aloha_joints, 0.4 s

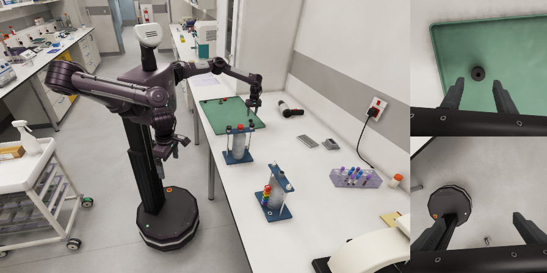R joints 15 134 -9 131 -66 37 130, 324 -377 314, 0 0 -100, 0 -100 0, 110. L joints 91 50 -125 45 -66 24 23, 534 545 75, -1 0 -100, -91 -41 1, 46. Torso joints 860. Base. Camera 663 -904 901, -27 76 -59, 95 33 -1
[1.597, 0.881, -2.174, 0.781, -1.156, 0.417, 0.404, 0.42, 0.269, 2.332, -0.151, 2.290, -1.158, 0.647, 2.264, 1.00, 0.860, 0.000, 0.000, 0.000]

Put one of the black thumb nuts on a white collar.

[1.577, 0.872, -2.163, 0.761, -1.149, 0.415, 0.399, 0.42, 0.265, 2.329, -0.151, 2.290, -1.155, 0.643, 2.266, 1.00, 0.861, 0.000, 0.000, 0.000]
